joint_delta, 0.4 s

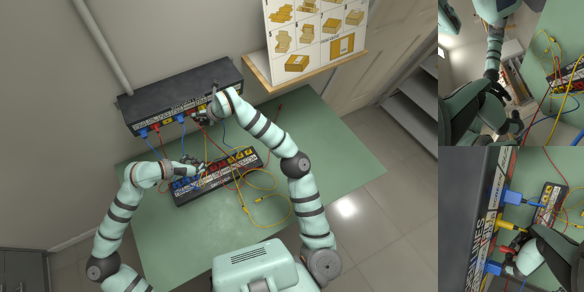R joints 131 43 -69 46 -105 101 -53, 716 -52 1146, 54 77 -34, -9 -34 -94, 1, tips 13 30 90, 15 48 92, 5 38 53. L joints 112 57 -53 86 -63 68 57, 574 -11 1118, 56 -66 -50, 76 65 0, 13, tips 14 -21 90, 14 -57 91, 5 -37 62. Torso joints 106. Base. Camera 250 38 1806, 43 -17 -88, -43 -90 -3

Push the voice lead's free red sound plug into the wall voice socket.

R511466487422504518449499t504519489i505481486m500500500 L500499500497500501498499t500500500i500500500m500500500 B500500500
